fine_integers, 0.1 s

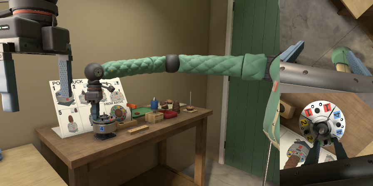R 911 53 103, 0 0 -100, -26 96 0, 34. L 706 567 294, 0 0 -100, 0 -100 0, 110. Base. Camera 447 827 350, 30 -94 -16, -95 -30 -1
91126,5307,10318,-4166,31134,72,3441,70601,56672,29390,31395,-7,-23,11000,0,0,0

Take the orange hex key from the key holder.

91072,5262,10562,-4168,31146,58,3441,70519,56655,29449,31391,-8,-16,11000,-1,1,-2
